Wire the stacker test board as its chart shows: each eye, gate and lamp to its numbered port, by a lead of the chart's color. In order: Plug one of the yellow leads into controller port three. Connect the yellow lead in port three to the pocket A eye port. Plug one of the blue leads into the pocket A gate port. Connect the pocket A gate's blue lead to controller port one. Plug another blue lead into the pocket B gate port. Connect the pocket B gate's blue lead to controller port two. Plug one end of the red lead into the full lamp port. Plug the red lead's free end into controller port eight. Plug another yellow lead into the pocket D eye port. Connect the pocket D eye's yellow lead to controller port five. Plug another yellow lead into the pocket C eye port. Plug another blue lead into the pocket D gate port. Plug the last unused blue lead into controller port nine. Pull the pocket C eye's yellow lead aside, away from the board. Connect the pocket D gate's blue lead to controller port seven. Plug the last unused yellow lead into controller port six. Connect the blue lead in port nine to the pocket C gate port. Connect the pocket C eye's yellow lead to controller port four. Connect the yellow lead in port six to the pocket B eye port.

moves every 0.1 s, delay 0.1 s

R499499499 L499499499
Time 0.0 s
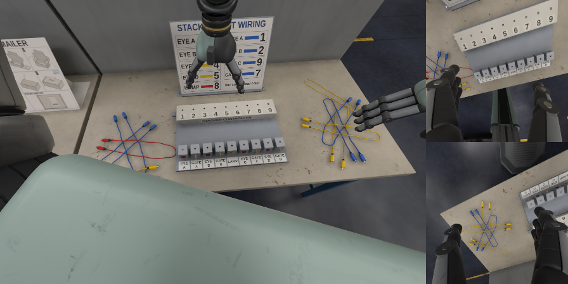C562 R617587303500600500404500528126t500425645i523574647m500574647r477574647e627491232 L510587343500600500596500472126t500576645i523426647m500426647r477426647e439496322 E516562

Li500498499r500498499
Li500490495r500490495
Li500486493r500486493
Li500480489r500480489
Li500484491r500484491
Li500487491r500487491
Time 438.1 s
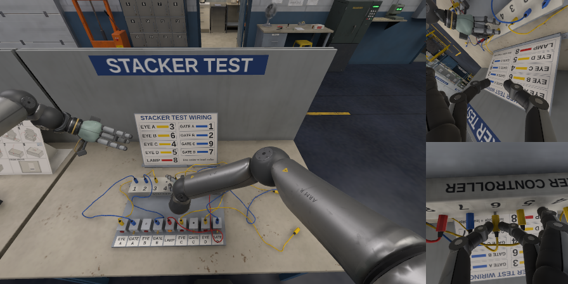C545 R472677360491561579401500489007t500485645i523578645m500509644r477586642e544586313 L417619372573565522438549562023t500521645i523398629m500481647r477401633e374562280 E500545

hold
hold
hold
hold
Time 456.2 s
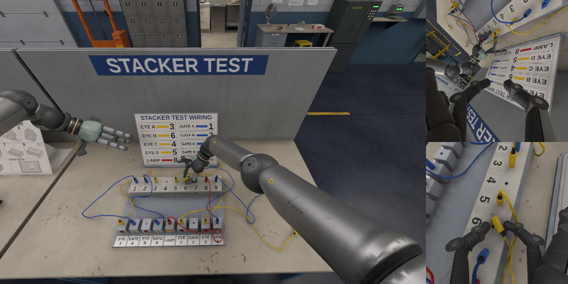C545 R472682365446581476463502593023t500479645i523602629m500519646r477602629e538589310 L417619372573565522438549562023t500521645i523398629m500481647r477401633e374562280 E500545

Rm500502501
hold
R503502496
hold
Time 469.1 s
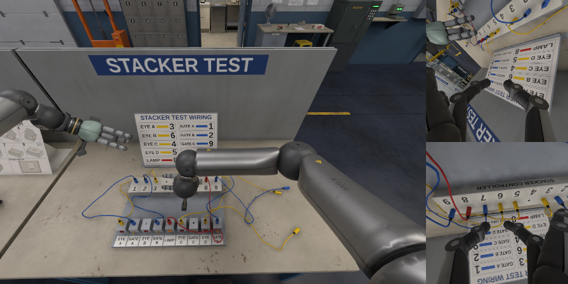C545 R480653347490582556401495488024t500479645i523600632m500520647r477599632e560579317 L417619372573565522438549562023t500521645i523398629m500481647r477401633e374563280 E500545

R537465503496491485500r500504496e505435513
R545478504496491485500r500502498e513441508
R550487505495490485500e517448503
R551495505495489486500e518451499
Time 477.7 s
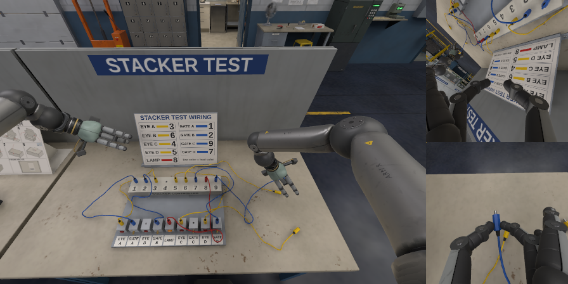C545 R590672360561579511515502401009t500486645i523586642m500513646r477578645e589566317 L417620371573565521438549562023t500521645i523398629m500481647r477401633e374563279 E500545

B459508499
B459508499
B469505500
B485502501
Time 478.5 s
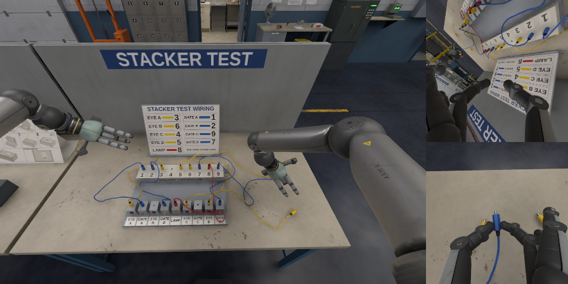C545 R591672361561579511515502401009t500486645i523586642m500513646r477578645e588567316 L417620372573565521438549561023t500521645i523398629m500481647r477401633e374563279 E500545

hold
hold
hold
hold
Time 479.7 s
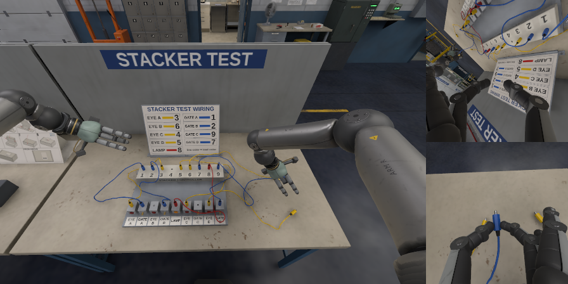C545 R588665360559580515513509401009t500486645i523586642m500513646r477578645e590559318 L416620371573565522438549562023t500521645i523398629m500481647r477401633e374563280 E500545

R475478491513507508500e502474500 Le502500504
R472482489514508509500e498477500
R470485489513508510500e497482500
R470488489512507510500e501491499
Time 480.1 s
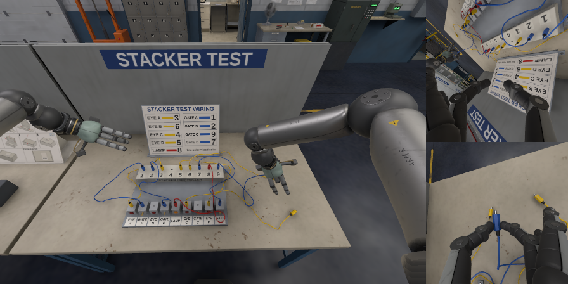C545 R578658357551583524502527404009t500486645i523586642m500513646r477578645e590551318 L416619371573565522438549562023t500521645i523398629m500481647r477401633e374563280 E500545

R470488489512507511500e497491500
R470488490513508511500e491485501
R470488490512508511500e491488501
R471488489511508512500t500509496m500486494e496494500
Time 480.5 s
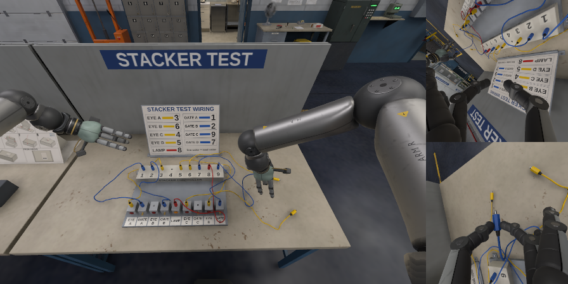C545 R562652352539585536484545412009t500486645i523586642m500513646r477578645e588543318 L417620371573565522438549562023t500521645i523398629m500481647r477401633e374563280 E500545

R471488488511508513500t500507497m500489495e496496500
R471488489511508513500e489490501
R470490490510508513500e482489502
R468492489509508513500e485493502
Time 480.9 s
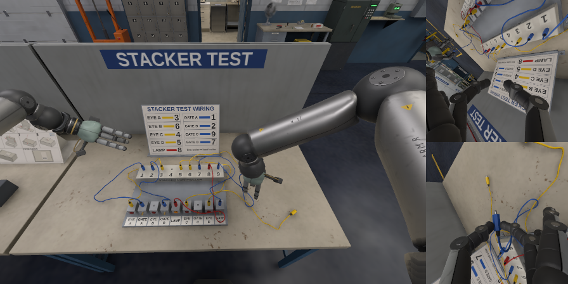C545 R548648348527584546464553423009t500486645i523586642m500513646r477578645e584539318 L417619371573565522438549562023t500521645i523398629m500481647r477401633e374563280 E500545

R469495489509507513500e486502503
R469496489509508514500e487504503
R469498488509508515500e485507504
R469499488508507515500e478501503
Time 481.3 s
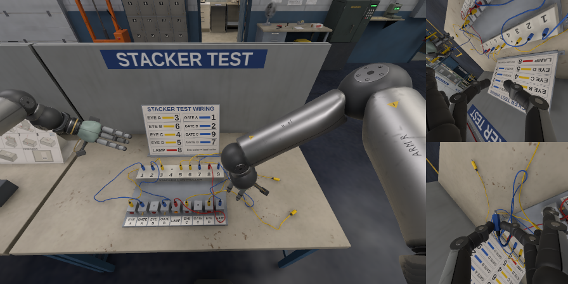C545 R534646344516582555445553436009t500486645i523586642m500513646r477578645e578540319 L417619371573565522438549562023t500521645i523398629m500481647r477401633e374563280 E500545

R468499488508507515500e472496502
R469500489507507515500e474501501
R469499489507507516500e480510502
R470499489506507516500t500505499i500501499m500495499e478509501
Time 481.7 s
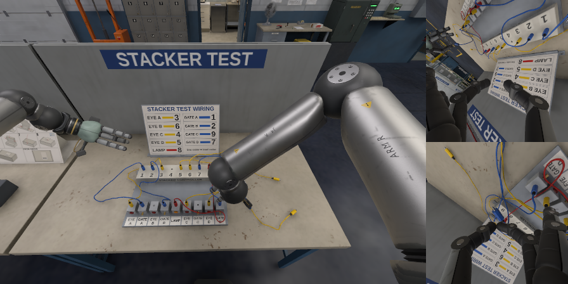C545 R520646340503578563427545448000t500491643i523586642m500505643r477578645e566541320 L417619371573565522438549562023t500521645i523398629m500481647r477401633e374562280 E500545

R470500489506507516500t500505499m500495499r500501500e470501499
R469500489506506516500t500499502i500517487m500504504r500525484e469502498
R469499489505506516500t500501502m500501503e474508498
R469501488504506517500t500502501m500500502e477513498
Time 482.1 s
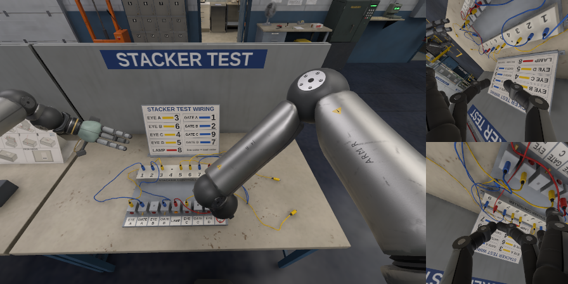C545 R505646335490572569414528458000t500490644i523597634m500508646r477595635e553543320 L417619371573565522438549562023t500521645i523398629m500481647r477401633e374563280 E500545

R477501491503504513500t500504501m500496501e485513499
R491500495502502506500t500505498i500500499m500492497r500501499
Rt500512494i500496503m500482491r500494505
Rt500510496i500494505m500485493
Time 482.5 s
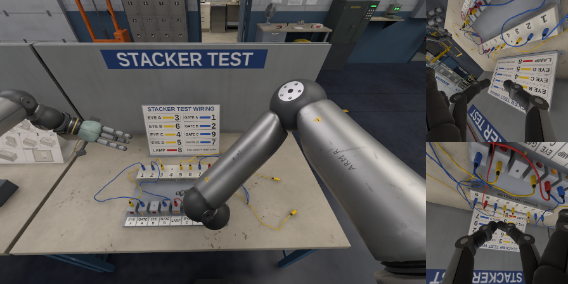C545 R499646333484568571409519462000t500492645i523601630m500506647r477602630e548546319 L417619371573565522438549562023t500521645i523398629m500481647r477401633e374563280 E500545

Rt500504499i500494505m500494498r500494505
Rt500503499i500494505m500495498r500494505
R501499499499501501500t500502499m500496498
R501499501498505503500t500496499i500501499m500502499r500500499
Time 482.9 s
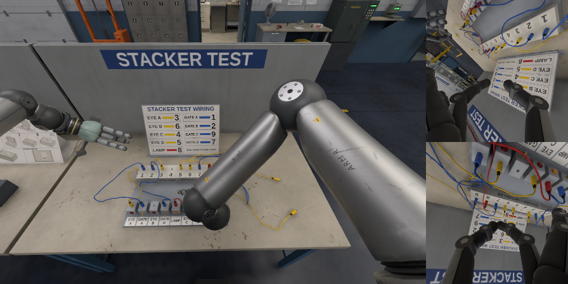C545 R499646333484569571409518462000t500493645i523594636m500506647r477594636e549546319 L417619371573565522438549562023t500521645i523398629m500481647r477401633e374563280 E500545

R502499503496508505500t500489500i500506495m500510500r500506495e501490499
R502499504494511507500t500486500i500509493m500514500e503486499
R502499505493513508500r500508493e511492501
R503499505492514509500m500507500
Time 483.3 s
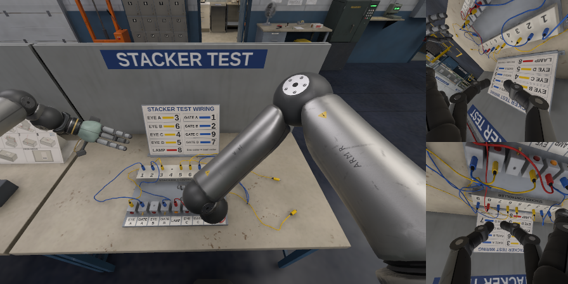C545 R500647336489573567403507477018t500482645i523602630m500518647r477600632e551543319 L417619371573565522438549562023t500521645i523398629m500481647r477401633e374563280 E500545

R504499506492514509500
R504499506492515509500t500499500m500500499
R503500506492515509500m500499500
R502500506492514509500
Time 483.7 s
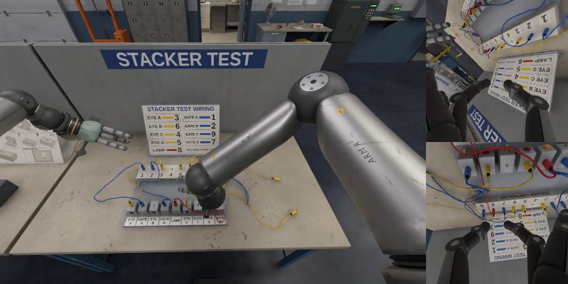C545 R501647338492579561400494496024t500478645i523603629m500520646r477602629e557543320 L417619371573565522438549562023t500521645i523398629m500481647r477401633e374563280 E500545

R503499506492514509500
R504499506492514509500
R504499506492514508500
R503499506493514508500e514502500
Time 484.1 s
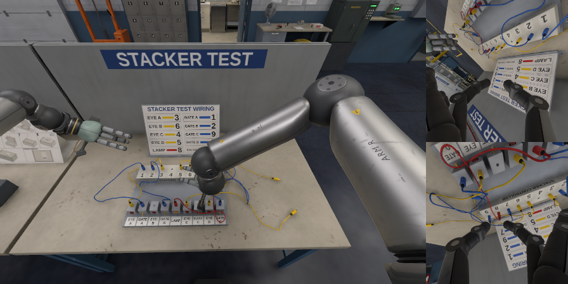C545 R502647342494586551404480522023t500478645i523603629m500519647r477602629e567545321 L417619371573565522438549562023t500521645i523398629m500481647r477401633e374563280 E500545

R503499507493514509500e518507500
R504499507493514509500e520511500
R505500507492514509500
R504500506492515509500
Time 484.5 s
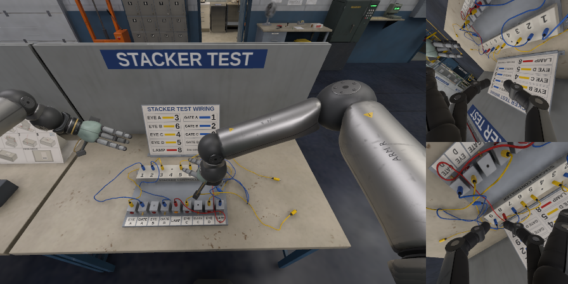C545 R503647344493590544413473542023t500478645i523603629m500519647r477602629e572548321 L417619371573565522438549562023t500521645i523398629m500481647r477401633e374563280 E500545

R504499506492515509500
R504499506492514509500
R504499507493514509500
R504500507493514509500
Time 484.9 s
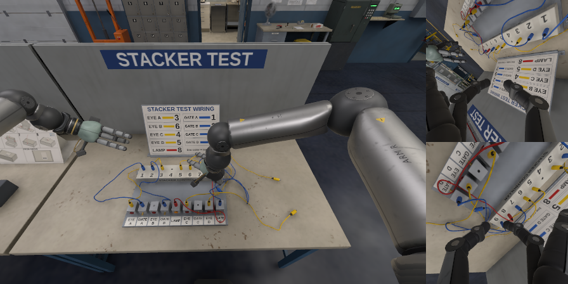C545 R504647348489593534431468565023t500478645i523603629m500519647r477602629e581552320 L417619371573565522438549562023t500521645i523398629m500481647r477401633e374563280 E500545

R504500506492514509500
R504500507492514509500
R504500506492514509500
R504500506492515509500
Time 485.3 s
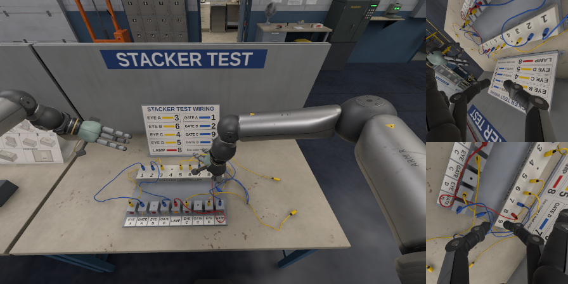C545 R505648350483595526449469580023t500478645i523603629m500519647r477602629e586555319 L417619371573565522438549562023t500521645i523398629m500481647r477401633e374563280 E500545

R504499506493514508500e511507497
R505499507493514509500e510505497
R505500506492514509500
R505501506492515509500
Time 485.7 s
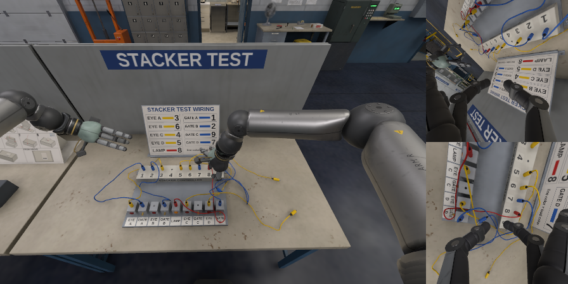C545 R506648354476595520471474592023t500478645i523603629m500519647r477602629e591558318 L417620371573565522438549562023t500521645i523398629m500481647r477401633e374562280 E500545

R504499507492515509500
R504500506492514509500
R505500506493514509500
R505500506493514509500
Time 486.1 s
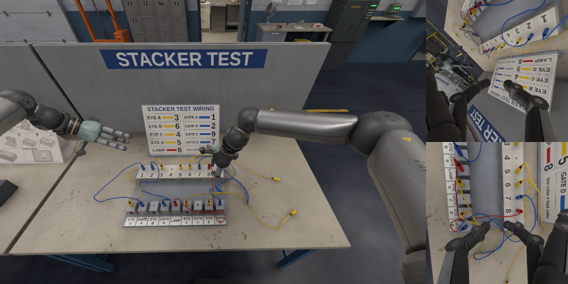C545 R507648357466593514499485599023t500478645i523603629m500519647r477602629e598564315 L417619371573565522438549562023t500521645i523398629m500481647r477401633e374562280 E500545

R504500506493514508500
R504500505493513508500
R505500505493512508500
R504500503495509506500
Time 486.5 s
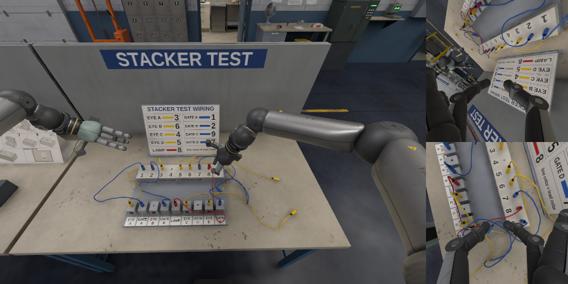C545 R508649360458590512518495598023t500478645i523603629m500519647r477602629e601567313 L417619371573565522438549562023t500521645i523398629m500481647r477401633e374562280 E500545

R502500501497506503500
R501499500499503502500
hold
hold
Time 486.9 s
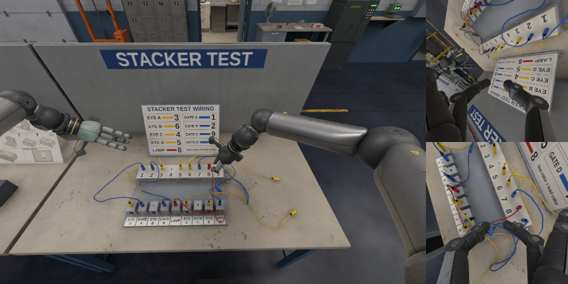C545 R508649361455588512525500597023t500478645i523603629m500519647r477602629e603569312 L416619371573565522438549562023t500521645i523398629m500481647r477401633e374562280 E500545

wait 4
R502499499
hold
hold
hold
R502499498501496500500
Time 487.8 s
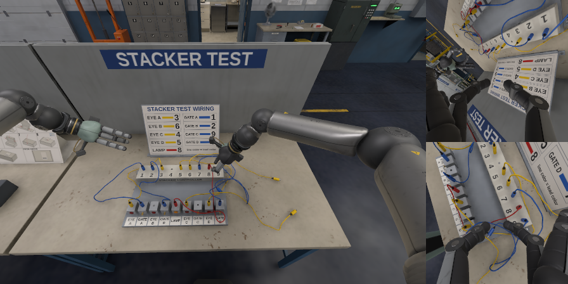C545 R508649361455588512525500597023t500478645i523603629m500519647r477602629e603570311 L417619371573565522438549562023t500521645i523398629m500481647r477401633e374562280 E500545

R503500498503491501500
R503500498504487501500e499496501
R503501497505484502500
R503500497506482502500
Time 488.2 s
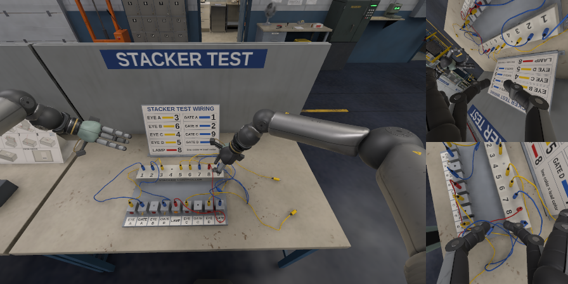C545 R509649360452587508511496599023t500478645i523603629m500519647r477602629e604569311 L417619371573565522438549562023t500521645i523398629m500481647r477401633e374563280 E500545

R504501497505482502500
R504500498505483502500
R504501497505483502500
R504501497506482502500e496493503
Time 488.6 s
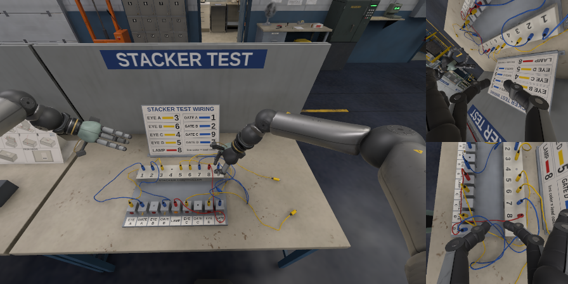C545 R510650359449586502487490599023t500478645i523603629m500519647r477602629e604568311 L416620371573565522438549562023t500521645i523398629m500481647r477401633e374563280 E500545

R503501497506482501500
R503500497505483501500
R503501497505483502500
R503501497505482502500
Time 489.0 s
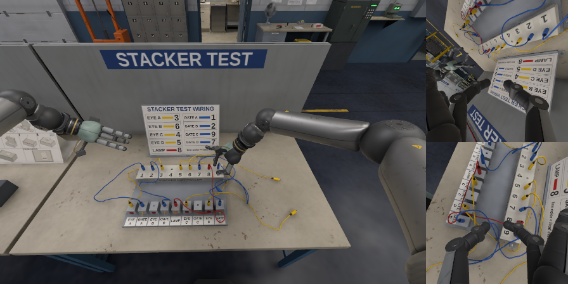C545 R511650358447585495462482591023t500478645i523603629m500519647r477602629e603565312 L416619371573565522438549562023t500521645i523398629m500481647r477401633e374563280 E500545

R503500498505483502500
R503500498505482502500
R503501497506482501500
R503501497506483501500
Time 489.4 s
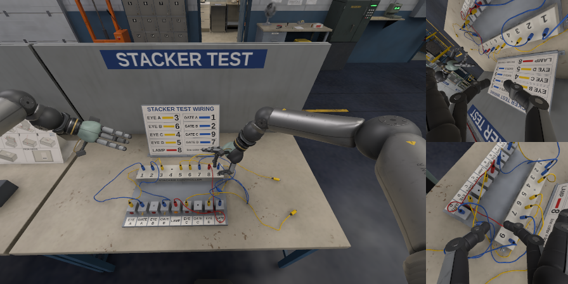C545 R512651358448584486437473573023t500478645i523603629m500519647r477602629e599563314 L416619371573565522438549562023t500521645i523398629m500481647r477401633e374563280 E500545

R503500497505483502500
R503501497505483502500
R503501497505482502500
R503500497505482502500
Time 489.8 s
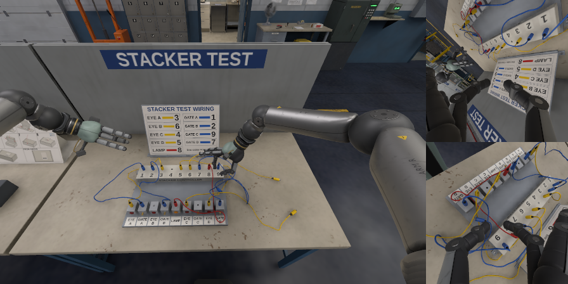C545 R513652357450584479421466552023t500478645i523603629m500519647r477602629e594560316 L417619371573565522438549562023t500521645i523398629m500481647r477401633e374563280 E500545

R503500497506483501500
R502501497506483501500e482489505
R502501497505482502500
R503501497505482502500
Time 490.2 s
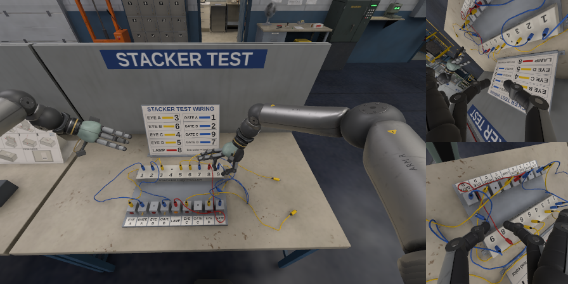C545 R514653356454585474412462530023t500478645i523603629m500519647r477602629e590557318 L417619371573565522438549562023t500521645i523398629m500481647r477401633e374563279 E500545

R503501497505483501500
R503500497506482501500
R502501497506482502500
R502506497505482502500
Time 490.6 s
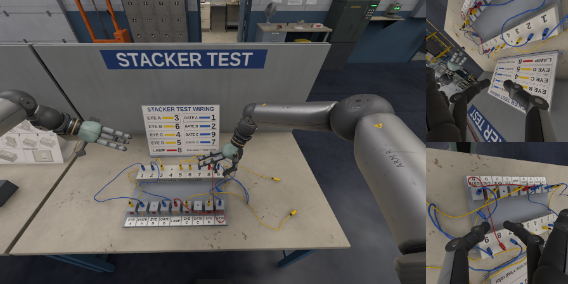C545 R515654355461586468409458498023t500478645i523603629m500519647r477602629e582553320 L417620371573565522438549562023t500521645i523398629m500481647r477401633e374563279 E500545

R501512497505483501500
R500516498506483501500
R500519498506482502500
R501519499505482502500e476516501
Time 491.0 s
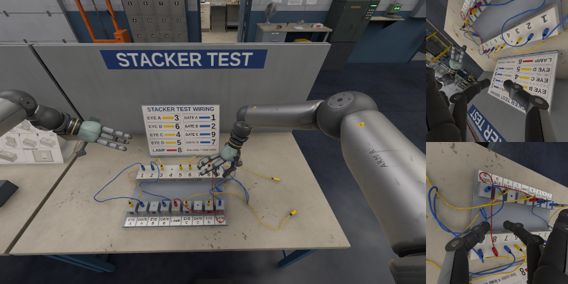C545 R515660355468588465414458471023t500478645i523603629m500519647r477602629e573555321 L417620371573565522438549562023t500521645i523398629m500481647r477401633e374563279 E500545

R501520498505483501500e477520500
R501520498505485501500e479520500
R501521498505487501500e481520499
R501522498503492501500e483522498
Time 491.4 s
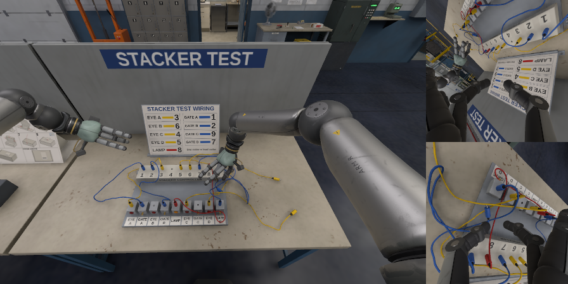C545 R515668355475590464425458448023t500478645i523603629m500519647r477602629e566562321 L417619371573565522438549562023t500521645i523398629m500481647r477401633e374562279 E500545

R502520498e486523497
R502511498
hold
R501499498
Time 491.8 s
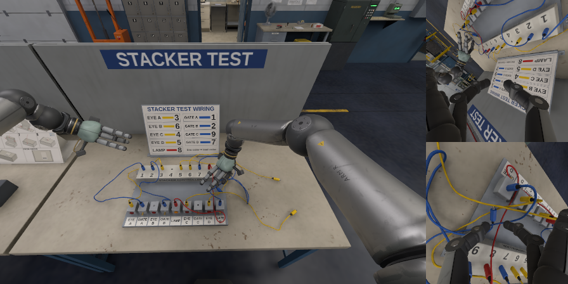C545 R515675355476590464428459444023t500478645i523603629m500519647r477602629e564568320 L417619371573565522438549562023t500521645i523398629m500481647r477401633e374562279 E500545

hold
R501499498
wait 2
R500508496
R499515494
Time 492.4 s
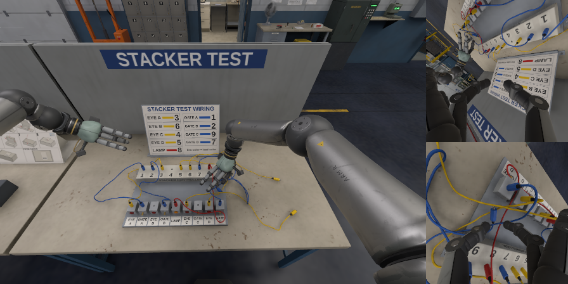C545 R515677355476590464428459444023t500478645i523603629m500519647r477602629e563569320 L417619371573565522438549562023t500521645i523398629m500481647r477401633e374563279 E500545

R499516493
R500513495
R500513495
R500510496
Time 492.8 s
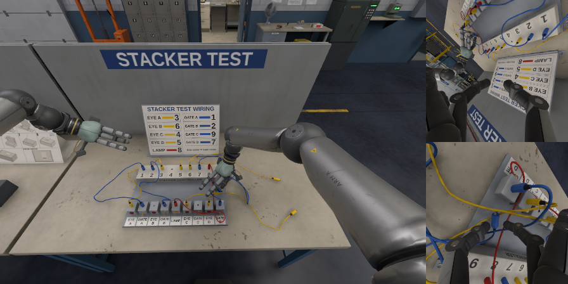C545 R514683353476590464428459444023t500478645i523603629m500519647r477602629e561574319 L417619371573565522438549562023t500521645i523398629m500481647r477401633e374563279 E500545

R500506496
hold
hold
hold
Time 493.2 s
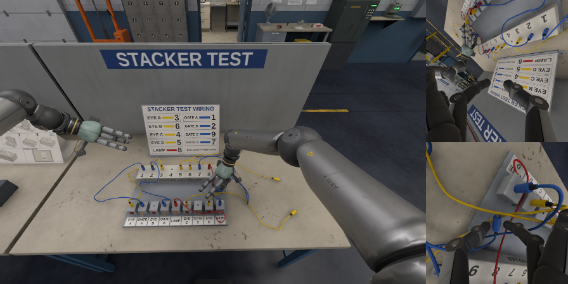C545 R514685352476590464428459444023t500478645i523603629m500519647r477602629e560575319 L417619371573565522438549562023t500521645i523398629m500481647r477401633e374562279 E500545

hold
Rt500504500m500496500
Rt500506500m500495500
Rm500495500
Rt500506500m500495500
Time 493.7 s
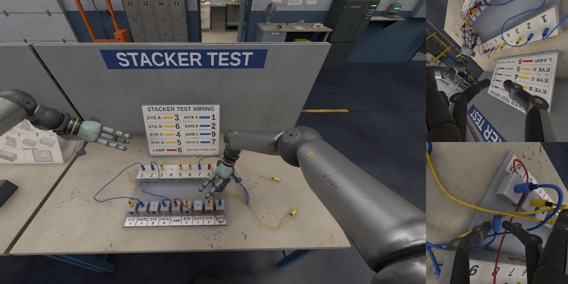C545 R514685353476590464428459444017t500482645i523603629m500516647r477602629e560575319 L417619371573565522438549562023t500521645i523398629m500481647r477401633e374563279 E500545

Rt500506500m500495500
Rt500501499m500498499
Rt500507497i500498501m500489495r500499501
Rt500513494i500495504m500480490r500497503
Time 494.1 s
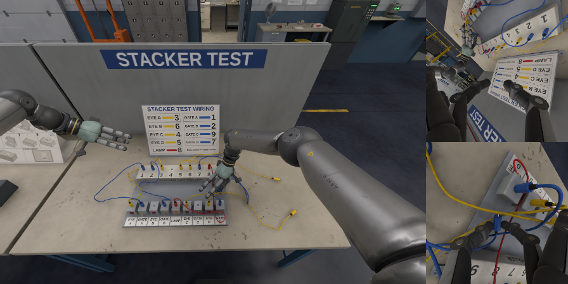C545 R514685353476590464428459444012t500485645i523603629m500514647r477602629e560575319 L417619371573565522438549562023t500521645i523398629m500481647r477401633e374563279 E500545

Rt500517492i500494505m500474487r500494505
Ri500494505r500494505
Ri500494505r500494505
Ri500494505m500476488r500494505
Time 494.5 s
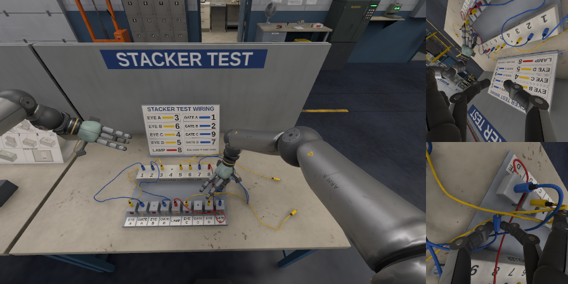C545 R514685353476590464428459444008t500486644i523596635m500512646r477596634e560575319 L417619371573565522438549562023t500521645i523398629m500481647r477401633e374563279 E500545

Ri500493505r500493505
Ri500493504r500493504
Ri500496503r500493504
Ri500495503r500493504
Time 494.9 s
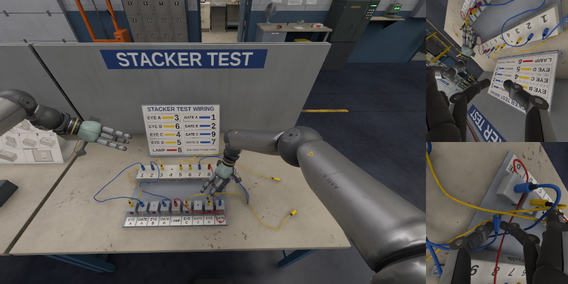C545 R514685353476590464428459444008t500486644i523589640m500512646r477588639e560575319 L417619371573565522438549562023t500521645i523398629m500481647r477401633e374563279 E500545

R501498499i500494503r500493504
R500494503i500497501r500493504
R499489507i500497501r500493503
R499481507i500496502
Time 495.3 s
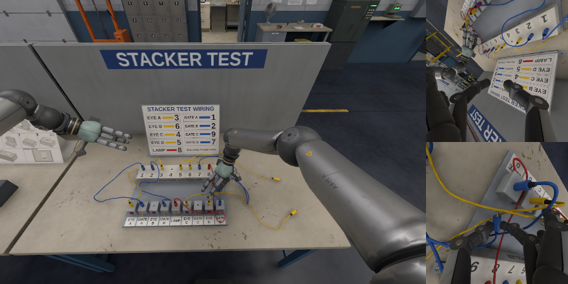C545 R513684354476590464428459444008t500486644i523584642m500512646r477582643e559575319 L417619371573565522438549562023t500521645i523398629m500481647r477401633e374563279 E500545

R500473506i500494503
R504465505501499500500
R511461506502497500500
R528468507504492499500
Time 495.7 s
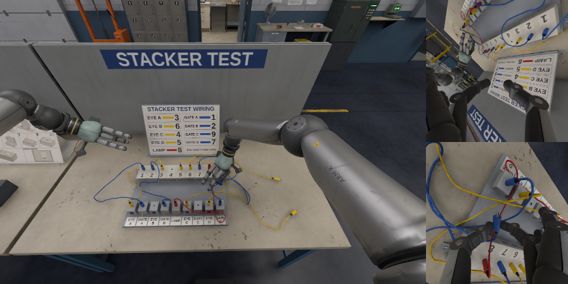C545 R515669358477591465429460442008t500486644i523579645m500512646r477578645e563564321 L417619371573565522438549562023t500521645i523398629m500481647r477401633e374562279 E500545

R543480507506487498500e516483501
R551487507508484498500e522491501
R553491507509483499500e528493500
R553493506509483498500e528492497
